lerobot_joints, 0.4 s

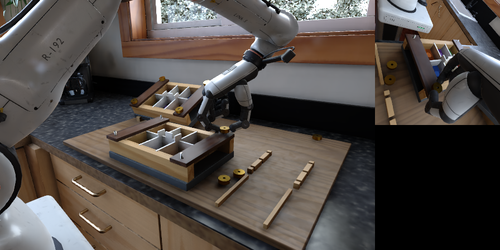R joints 6 38 71 -25 128 168, 590 3 88, -1 -1 -100, -76 65 0, 11, tips 30 44 155, 25 89 157, 9 64 89, -14 61 80, -31 59 72. Torso joints 520. Base. Camera 76 -392 334, 65 68 -33, 72 -70 -3
{"j1.pos": 5.8, "j2.pos": 38.2, "j3.pos": 71.3, "j4.pos": -25.4, "j5.pos": 127.5, "j6.pos": 168.1, "grip.pos": 8, "thumb_x.pos": 30.1, "thumb_y.pos": 44.4, "thumb_z.pos": 154.6, "index_x.pos": 24.8, "index_y.pos": 89.0, "index_z.pos": 156.9, "middle_x.pos": 9.2, "middle_y.pos": 63.9, "middle_z.pos": 89.0, "ring_x.pos": -14.1, "ring_y.pos": 61.0, "ring_z.pos": 79.8, "little_x.pos": -31.1, "little_y.pos": 59.5, "little_z.pos": 72.3, "t1.pos": 519.8, "forward.pos": 0.0, "left.pos": 0.0, "turn_left.pos": 0.0}

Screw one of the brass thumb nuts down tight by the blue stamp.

{"j1.pos": 5.2, "j2.pos": 38.3, "j3.pos": 70.9, "j4.pos": -27.9, "j5.pos": 128.9, "j6.pos": 163.6, "grip.pos": 11, "thumb_x.pos": 29.1, "thumb_y.pos": 41.3, "thumb_z.pos": 154.6, "index_x.pos": 23.7, "index_y.pos": 91.7, "index_z.pos": 156.9, "middle_x.pos": 9.2, "middle_y.pos": 63.4, "middle_z.pos": 91.4, "ring_x.pos": -14.2, "ring_y.pos": 60.2, "ring_z.pos": 81.1, "little_x.pos": -30.3, "little_y.pos": 58.5, "little_z.pos": 73.8, "t1.pos": 519.8, "forward.pos": -0.2, "left.pos": -0.2, "turn_left.pos": 0.0}
